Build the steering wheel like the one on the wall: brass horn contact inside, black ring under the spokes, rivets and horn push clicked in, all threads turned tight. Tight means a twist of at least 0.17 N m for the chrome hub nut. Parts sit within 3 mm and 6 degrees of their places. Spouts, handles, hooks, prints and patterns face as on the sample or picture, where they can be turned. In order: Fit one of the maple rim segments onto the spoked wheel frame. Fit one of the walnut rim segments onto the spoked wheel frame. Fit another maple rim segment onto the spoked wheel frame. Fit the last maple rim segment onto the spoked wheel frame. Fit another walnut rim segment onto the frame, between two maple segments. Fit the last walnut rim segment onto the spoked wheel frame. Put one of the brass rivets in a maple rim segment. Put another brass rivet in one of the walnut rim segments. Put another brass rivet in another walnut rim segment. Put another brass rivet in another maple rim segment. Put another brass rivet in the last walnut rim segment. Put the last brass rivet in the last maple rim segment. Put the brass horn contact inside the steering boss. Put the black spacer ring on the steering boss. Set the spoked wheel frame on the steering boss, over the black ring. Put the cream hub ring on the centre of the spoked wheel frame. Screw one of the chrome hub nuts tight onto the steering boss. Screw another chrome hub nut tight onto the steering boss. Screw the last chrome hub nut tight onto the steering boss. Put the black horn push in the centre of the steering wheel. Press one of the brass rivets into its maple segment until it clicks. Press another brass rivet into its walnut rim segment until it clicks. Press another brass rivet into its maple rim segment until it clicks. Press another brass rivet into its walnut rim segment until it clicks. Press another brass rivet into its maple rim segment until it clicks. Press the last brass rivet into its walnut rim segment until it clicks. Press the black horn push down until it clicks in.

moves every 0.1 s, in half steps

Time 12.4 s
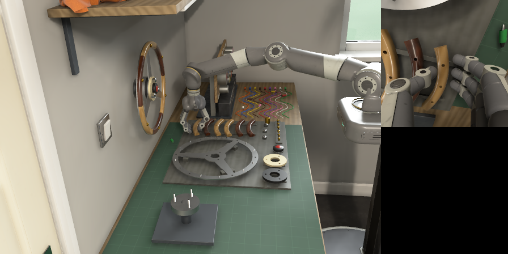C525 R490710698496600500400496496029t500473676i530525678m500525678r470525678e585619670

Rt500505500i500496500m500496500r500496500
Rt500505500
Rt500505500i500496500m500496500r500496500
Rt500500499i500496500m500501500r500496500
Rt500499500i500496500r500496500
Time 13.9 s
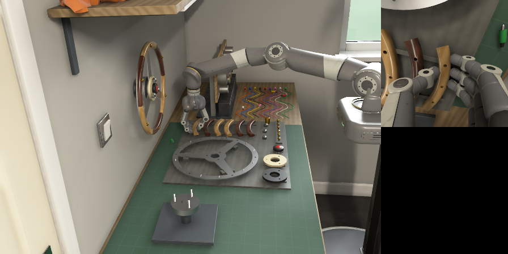C525 R490710698497600500400497496019t500479675i530519678m500521678r470518678e585619670

R504456491500494500500
R514458465500480500500
R526474439500466500500
R532482422500456500500e533436518
R539490403500446500500e535440514
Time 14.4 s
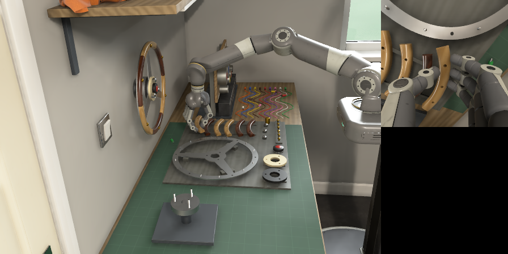C525 R496702683496600499406496467019t500479675i530519678m500521678r470518678e591604673

R546498389500438500500e533444509
R549500382498434499500
R549498382498434499500
R549500384497434501500
R549500384497434501500e512476494
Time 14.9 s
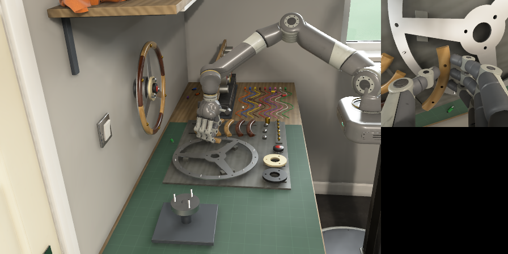C525 R510702651496600497444495418019t500479675i530519678m500521678r470518678e598590673

R549500384498434499500e504482491
R549500384498434499500e498484486
R547500383496434498500e493488481
R549500384496434498500e488492479
R549500384498436499500e483494474
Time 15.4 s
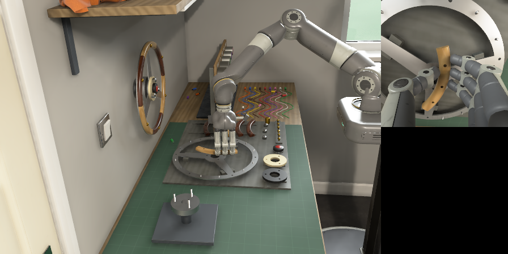C525 R523702618499600494504494400019t500479675i530519678m500521678r470518678e598586669

R548500385498436499500e479498470
R544500388498438499500e476502467
R539500399498444499500
R531500426498458499500
R520498454498474499500
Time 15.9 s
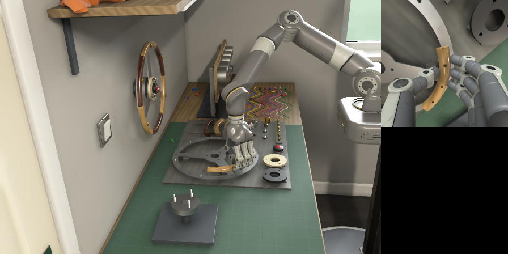C525 R534702592503600494552493415019t500479675i530519678m500521678r470518678e592585660

R510498478498488499500
hold
R499500502498500499500
R499500502
hold
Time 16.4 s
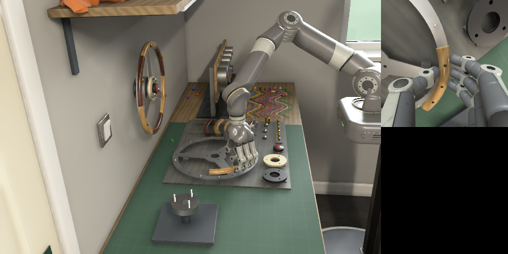C525 R534702590504600493555492417019t500479675i530519678m500521678r470518678e591585659

hold
R502504501
R502508501
R502510501
R500510500
R500510500t500511496i500492497m500493498r500492497
